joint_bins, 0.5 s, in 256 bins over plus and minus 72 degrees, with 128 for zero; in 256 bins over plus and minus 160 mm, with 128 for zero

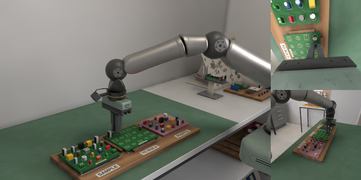R joints -49 55 10 55 -8 71 -32, 446 549 909, 0 0 -100, 100 0 0, 10. Torso joints 477. Camera -306 1200 1397, 67 -67 -32, -70 -72 3

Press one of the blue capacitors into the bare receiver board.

128 129 128 128 128 127 128 1 128
